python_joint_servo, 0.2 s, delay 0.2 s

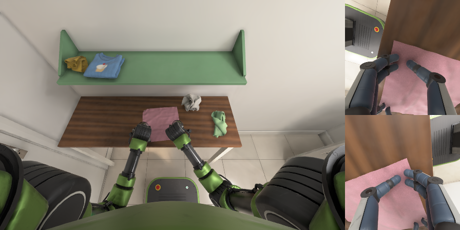R joints -37 -5 109 -29 -76 -134, 431 -26 816, 1 0 -100, -98 17 -1, 6, tips 0 -12 143, 12 11 145, -12 11 145. L joints -16 -15 119 -22 -70 -146, 418 168 817, 1 0 -100, 96 29 1, 15, tips 0 17 145, 12 -16 146, -12 -15 146. Torso joints 623. Base. Camera 100 0 1614, 52 0 -85, 0 -100 0
right.servo_j([-0.642, -0.082, 1.911, -0.509, -1.333, -2.332])
right.gripper.move(0.006)
right.move_thumb(0.000, -0.012, 0.143)
right.move_index(0.012, 0.011, 0.145)
right.move_middle(-0.012, 0.011, 0.145)
left.servo_j([-0.271, -0.268, 2.084, -0.380, -1.218, -2.555])
left.gripper.move(0.015)
left.move_thumb(0.000, 0.017, 0.145)
left.move_index(0.012, -0.016, 0.146)
left.move_middle(-0.012, -0.015, 0.146)
torso.move(0.623)
base.move(0.000, 0.000, 0.000)

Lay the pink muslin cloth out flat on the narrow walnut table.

right.servo_j([-0.698, -0.135, 1.966, -0.551, -1.398, -2.233])
right.gripper.move(0.017)
right.move_thumb(0.000, -0.017, 0.145)
right.move_index(0.012, 0.018, 0.147)
right.move_middle(-0.012, 0.018, 0.147)
left.servo_j([-0.276, -0.326, 2.126, -0.346, -1.185, -2.606])
left.gripper.move(0.017)
left.move_index(0.012, -0.017, 0.147)
left.move_middle(-0.012, -0.016, 0.147)
